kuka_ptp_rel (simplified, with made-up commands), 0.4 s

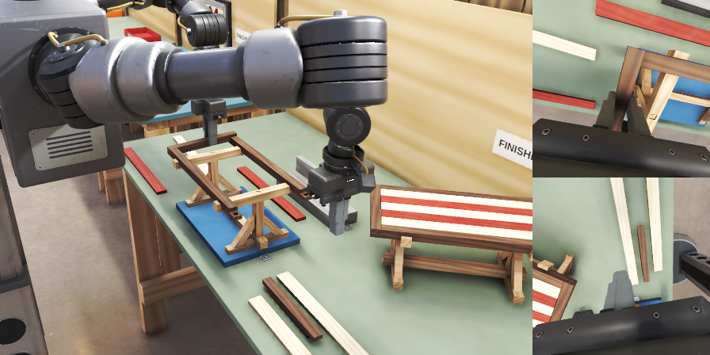R joints 112 56 -123 118 -71 4 57, 443 -389 204, 0 0 -100, -100 -3 0, 0. L joints 100 24 -113 118 -69 -1 2, 445 174 165, -1 0 -100, 0 -100 0, 19. Torso joints 823. Base. Camera -66 -1016 714, 44 77 -46, 87 -49 1

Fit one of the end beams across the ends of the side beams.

R: PTP_REL {A1 0.02, A2 -0.03, A3 0.01, A4 0.06, A5 -0.02, A6 -0.01, A7 0.08}
L: PTP_REL {A1 -0.09, A2 -0.01, A3 -0.09, A4 0.03, A5 -0.03, A6 -0.14, A7 -0.27}
L: GRIP(0.0)
